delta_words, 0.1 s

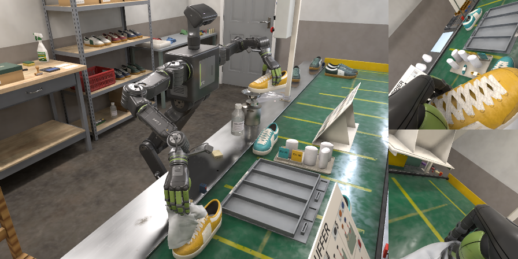R -35 647 781, 9 94 -33, -8 -32 -94, 0, tips 11 40 124, 21 50 126, 4 54 127, -12 47 122, -28 49 109. L 416 527 1733, 1 100 0, -47 0 88, 74, tips 15 0 124, 21 -89 126, 4 -88 125, -12 -89 122, -27 -89 109. Base. Camera 837, -1 43 90, 100 1 0

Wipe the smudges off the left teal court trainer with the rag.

R right 34 up 22 away 32 tipaway 2 ccw 4 tipleft 1t509537482i498478489m502486493r500501500l500500500 L up 1 tipaway 0 close 15t501453493i500526498m500513499r500506500l500501500 B500500500
